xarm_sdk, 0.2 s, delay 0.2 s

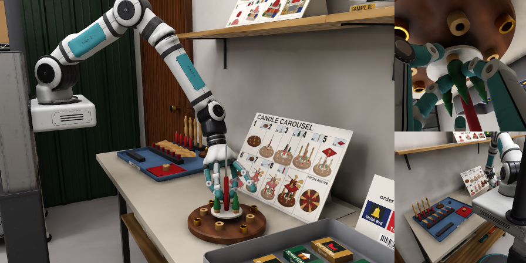R 472 -472 85, -4 -47 -88, -8 -88 47, 131, tips 0 -43 146, 14 -4 147, 52 72 147, -52 72 147, -16 -4 148. Base. Camera -14 -1367 506, 39 89 -22, 91 -41 -2
arm.set_servo_cartesian([471.9, -471.9, 85.3, 151.8, 0.2, -5.0])
arm.set_gripper_position(706)
arm.move_thumb(0.0, -42.7, 146.4)
arm.move_index(14.5, -3.8, 147.1)
arm.move_middle(52.5, 72.1, 146.6)
arm.move_ring(-52.4, 72.2, 146.6)
arm.move_little(-15.5, -4.3, 147.6)
base.move(0.0, 0.0, 0.0)

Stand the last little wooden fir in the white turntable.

arm.set_servo_cartesian([472.0, -472.0, 82.2, 151.8, 0.2, -4.9])
arm.set_gripper_position(709)
arm.move_index(9.3, -3.0, 144.8)
arm.move_middle(52.6, 72.4, 146.5)
arm.move_ring(-52.6, 72.4, 146.4)
arm.move_little(-10.5, -3.4, 145.4)
base.move(0.0, -0.1, 0.0)
